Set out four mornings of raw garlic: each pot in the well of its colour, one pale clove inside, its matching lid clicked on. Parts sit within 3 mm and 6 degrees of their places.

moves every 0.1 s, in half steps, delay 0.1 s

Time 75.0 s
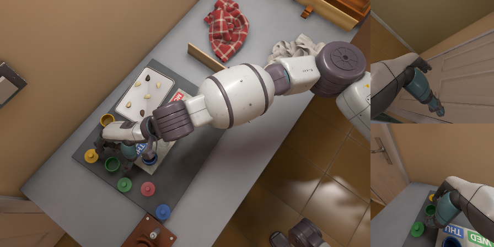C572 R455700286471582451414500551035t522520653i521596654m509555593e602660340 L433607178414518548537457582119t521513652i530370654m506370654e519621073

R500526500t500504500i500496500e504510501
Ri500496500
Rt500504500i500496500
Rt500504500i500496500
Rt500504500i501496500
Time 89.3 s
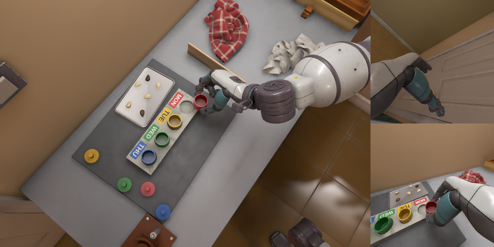C572 R517695333450585485472501596022t521528653i523585654m509554584e661655358 L433607178414518548537457582119t521513652i530370654m506370654e519621073

R454514500500492503500e467510497
R480508500500496503500
R494502501m500501498
hold
hold
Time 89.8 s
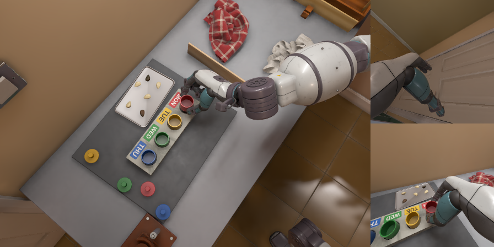C572 R509697333450585482467500595022t521528653i522586655m509555579e653656357 L433607178414518548537457582119t521513652i530370654m506370654e519621073

R501506498
R502510497502500501500
R502516497
R501518498
R500520500
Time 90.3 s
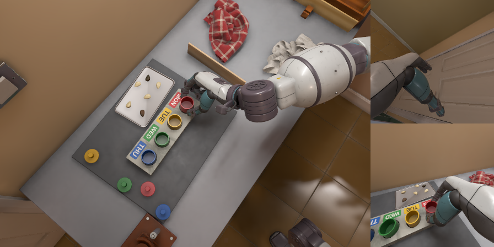C572 R509699333449585483467500595022t521528653i522586655m509555579e654658357 L433607178414518548537457582119t521514652i530370654m506370654e519621073

R500520500
hold
hold
hold
hold
Rt500506499i501494499
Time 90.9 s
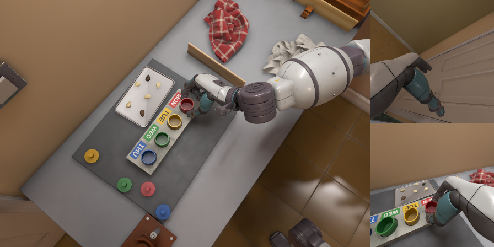C572 R510702333449584483467500595022t522529653i522586655m509555579e654660357 L433607178414518548537457582119t521513652i530370654m506370654e519621073

R497502500500500500500t500499500i500499500
Ri500501500
Rt500499500
Rt500499500i500501500
Rt500498500i500501500
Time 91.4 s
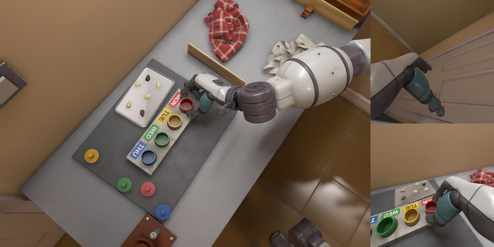C572 R509702333449584482467500594024t522527653i522588655m509555579e654660357 L433607178414518548537457582119t521513652i530370654m506370654e519621073

Rt500494500i499505500m500500501
R500502500t500489500i499510499m500499507
Rt500488500i499513499m500498509
Rt499490500i499511499m500499509
R500498500i499507500m500501506
R500478500t499501500m500501504e499484502
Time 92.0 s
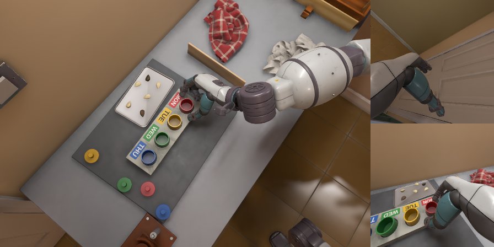C572 R509702333449584483467500594042t522515653i521600654m509553588e654660357 L433607178414518548537457582119t521514652i530370654m506370654e519621073

R493456502t500505500i500501500m500501503e492472501
R473440509i500496500e477464500
R452438513i500495500e460466496
R448456515e454476494
R455476513e465488496
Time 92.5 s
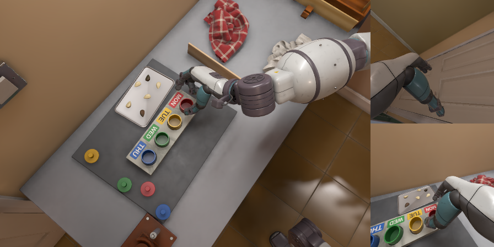C572 R504692334449584482467500594040t521517653i521600654m509555593e649654357 L434607178414518548537457582119t521514652i530370654m506370654e519621073

R475494509
hold
hold
hold
hold
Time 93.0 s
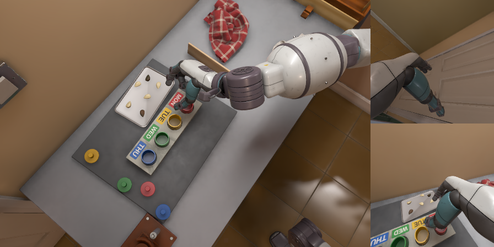C572 R499689336449585482467500594039t521518653i521598654m509555593e644652356 L433607178414518548537457582119t521513652i530370654m506370654e519621073

Rt500496501i500505501
Rt500486502i500516502
Rt500478501i500521501
Rt500477498i501520498
Rt500483497i501514497
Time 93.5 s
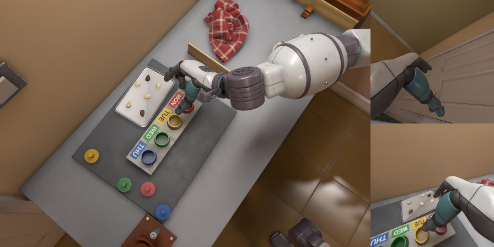C572 R499689336449584483467500594067t521499655i521618656m509555593e644652356 L433607178414518548537457582119t521513652i530370654m506370654e519621073

hold
Ri500504499
hold
R497500500501500498500t500501501i500498501
R485500503503502492500t500505501i500495501
R473502505505502487500t500508501i500492501
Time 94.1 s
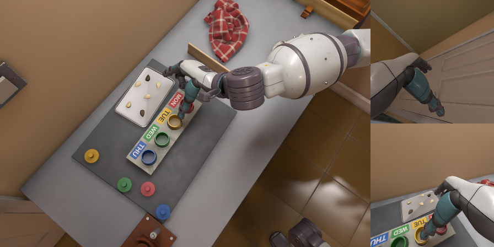C572 R498689336450585483467500595084t521487652i522628653m509555593e644652356 L433607178414518548537457582119t521513652i530370654m506370654e519621073

R465510506508504481500t501510501i500491501
R462522506509504479500t501511501i500491501
R462528506509504479500i500490500
R464528507508504481500i500490500e435482479
R467528507508506481500t499502498i499490498
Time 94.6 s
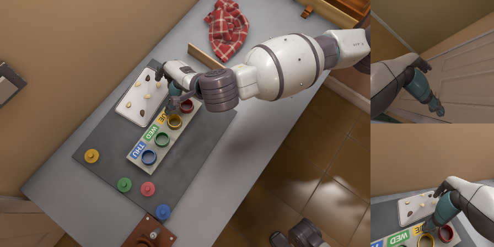C572 R490693338465593490470499595061t522502655i522611655m509555593e629648352 L433607178414518548537457582119t521514652i530370654m506370654e519621073

R467530507509506479500t499505499i500490493
R465534506509504479500t500509499i502490487
R467532507510504480500t500509498i503491484
R473532505509504482500t501509492i503492488
R480528502507504485500t502511484i502491494
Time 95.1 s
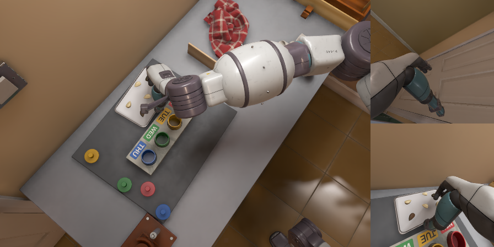C572 R482702340482598498474497597042t522512652i524594638m509555593e613646346 L433607178414518548537457582119t521514652i530370654m506370654e519621073

R489518501505502491500t502510483i501491499
Rt501509488i500496500
Rt500509495i500497500
Rt500505500i500499500
Rt500500502i501495498m500500499
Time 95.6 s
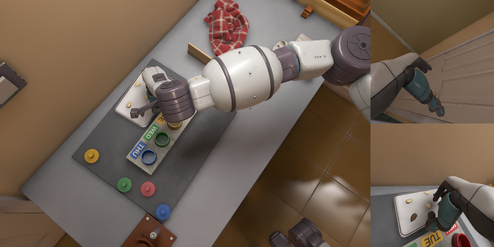C572 R480705341487599500475497597021t524529633i525584635m509555593e606646343 L433607178414518548537457582119t521514652i530370654m506370654e519621073

Rt500495500i500499500m499500500
Rt500499499
Rt500504499m500500501
hold
Rt500502499i500499499
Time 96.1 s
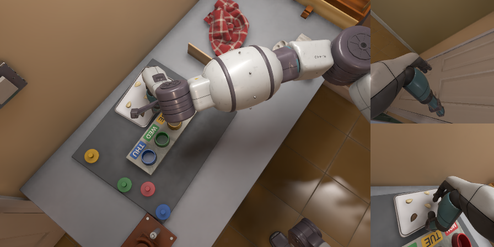C572 R480705341487599500475496597019t524529634i526583635m508554593e606646343 L433607178414518548537457582119t521513652i530370654m506370654e519621073

Rt501505498i501495498m500500497
Rt500502500i500501500m500500499
R496504502501500496500t500502500i500499500
R486516505504502485500i500500501m500500502e462492478
R481528505506502479500i500499500m500500501e445492467
